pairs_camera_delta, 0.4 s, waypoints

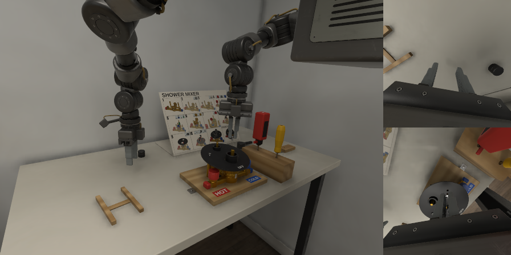R 149 25 741, -4 96 29, 98 9 -16, 8. L -213 110 733, -4 96 29, 4 -29 96, 44. Base. Camera 386, 4 -96 -29

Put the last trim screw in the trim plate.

R: position x=+0 y=+19 z=+0 rotation rx=-0.1 ry=+0.0 rz=+0.0 grip=-8 | L: position x=+0 y=+0 z=+1 | base forward=+0 left=+0 turn_left=+0.0
